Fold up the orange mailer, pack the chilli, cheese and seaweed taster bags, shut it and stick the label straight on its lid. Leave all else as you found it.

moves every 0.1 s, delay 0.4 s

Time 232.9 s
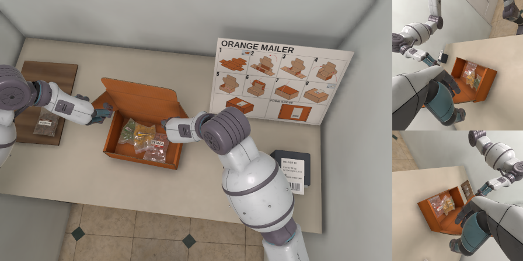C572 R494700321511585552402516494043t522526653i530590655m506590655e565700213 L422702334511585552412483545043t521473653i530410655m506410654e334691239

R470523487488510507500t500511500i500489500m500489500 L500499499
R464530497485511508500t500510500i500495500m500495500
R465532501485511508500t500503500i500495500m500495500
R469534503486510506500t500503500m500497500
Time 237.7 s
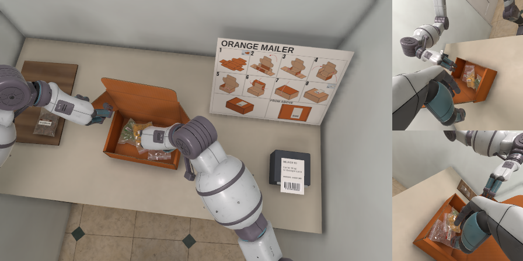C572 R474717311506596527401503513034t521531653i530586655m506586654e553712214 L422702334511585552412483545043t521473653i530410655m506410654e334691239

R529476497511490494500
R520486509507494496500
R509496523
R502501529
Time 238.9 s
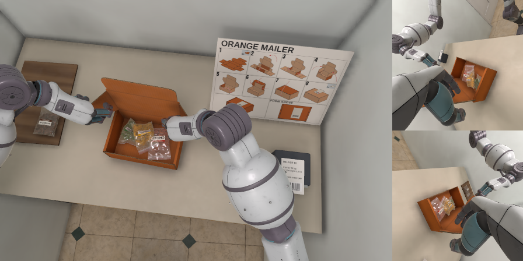C572 R495700322510585552402516492043t521526653i530589655m506590655e564700214 L422702334511585552412483545043t521473653i530410655m506410654e334691239

Le522525500
L500500500e524524499
Le526523499
Le527522499
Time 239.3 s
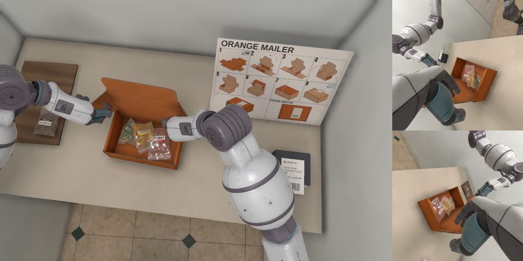C572 R495700322510585552402516492043t521526653i530589655m506590655e564700214 L422702334511585552412484545043t521473653i530410655m506410654e335692239

Le528521500
L500500500e525516500
R500500500 L500501500e514509500
hold
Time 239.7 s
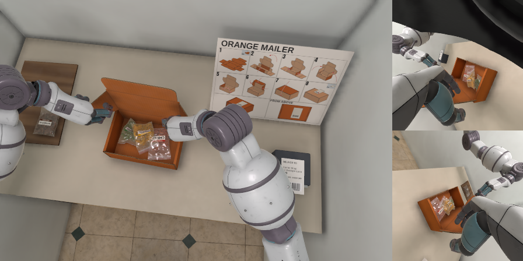C572 R495700322510585552402516492043t521526653i530589655m506590655e564699214 L422702334511585552412484545043t521473653i530410655m506410654e346703239

hold
hold
hold
Rt501503500i500497500m500498500 Lt500498500i500503500m500502500
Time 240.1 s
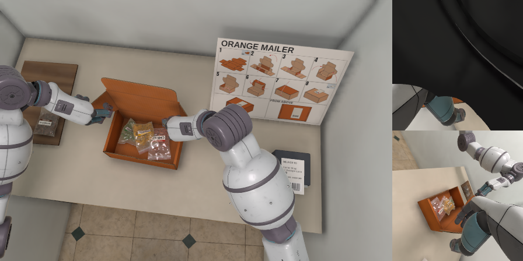C572 R495700322510585552402516492043t521526653i530589655m506590655e564700214 L422702334511585552412484545043t521473653i530410655m506410654e355710239

R500500500t501506500i500495500m500495500 Lt500496500i500506500m500505500
Ri500495500
Rt500505500i500495500m500495500 Lt500497500i500506500m500505500
Rt500504500i500495500m500495500 Lt500497500i500506500m500505500
Rt500504500i500495500m500495500 Li500506500m500505500
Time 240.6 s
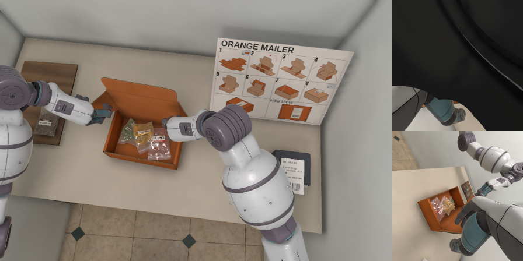C572 R495700322510585552402516492042t521527653i530589655m506590654e564700214 L422703334511585552412483545042t521473653i530410655m506410654e355710239

Rt500504500i500495500m500495500 Lt500497500i500506500m500505500
Rt500504500i500494500m500495500 Lt500497500i500506500m500505500
Rt500504500i500494500m500495500 Lt500497500i500506500m500505500
Rt500504500i500494500m500495500 Lt500496500i500506500m500505500
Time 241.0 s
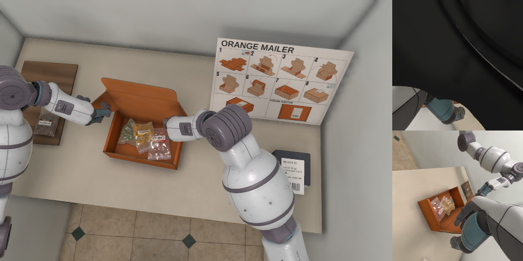C572 R495700322510585552402516492029t522533653i530582655m506583655e564700214 L422702334511585552412483545031t521469653i530418655m506417654e355710239

Rt499504500i500494500m500495500 Lt500496500i500506500m500505500
Rt499504500i500494500m500495500 Lt500496500i500506499m500505500
Rt499500500i500494500m500499500 Lt500496500i500507499m500505500
Rt500501500m500499500 Lt500496500i500505500m500505500
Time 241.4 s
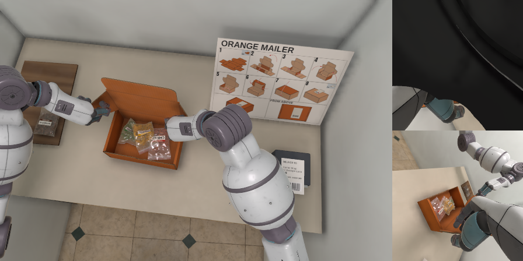C572 R495700322510585552402516492018t522538653i530575655m506577655e564700214 L422702334511585552412483545021t522466653i530425655m506423655e355710239

Rt501506498i499497498m500497498 Lt499500500i500501500m500501500
R499501500t502512497i499495497m500495498 L501501500500499499500t500495499i500501499m500502499
R495501499500505503500t502515495i499494496m500494497 L503501498499495497500t501490497i499504497m501504497
R491501498501510506500t501512496i500495498m500493497 L507501495498490495500t502486496i499506497m501505497
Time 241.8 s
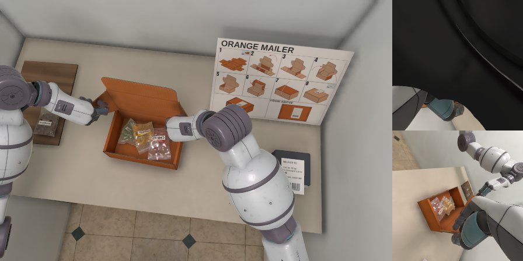C572 R495700322510585552402516492010t521541654i530568655m506574655e564700214 L422702334511585552412483545010t522461653i530433654m506429655e355710239

R489501498501512507500t501510497i500494498m500493497 L509501494498488493500t501489497
R489501499501512507500 L509500495499487493500i500505499m500506498
R489501500502512507500m500495498 L509501496499487493500t501493499i500504499m500504499
R489501501502512507500 L510501497499488492500t501495499
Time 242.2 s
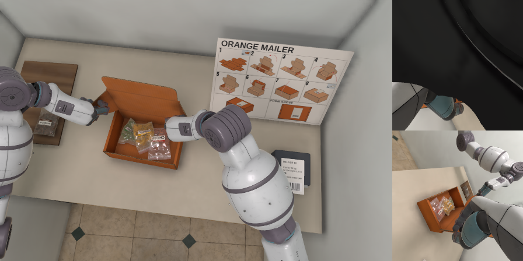C572 R494700321510585552401514495003t522545652i529564653m506573655e564701214 L422702334511585552411485543005t521459653i530436653m506429655e355711238

R489501501502512507500 L511501497499488492500
R489502500503511506500 L510502495500489493500t501493498i500504498
R491508491506506503500i500493497 L504508488504494495500t501491497i500505498
R494514481510502500500 L498514481509498496500i500506498
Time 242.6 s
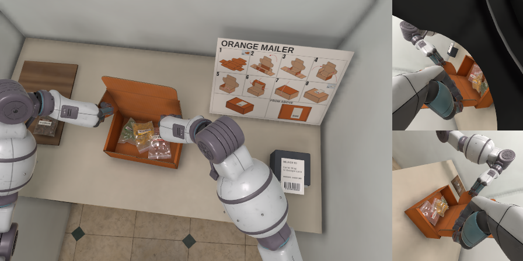C572 R489700321510585552401504513001t522546652i529564653m506570654e563706211 L426702331509585552403496525001t522456652i529438653m506432654e357718234

R496518476512500498500 L495518478512500497500t501490497i500507497m500503499
R496520477512500497500t500509497m500499500 L495521478512500498500i500508497e489532460
R496523481512500497500 L496523481512500498500
R496524483512499497500 L496525483512500498500
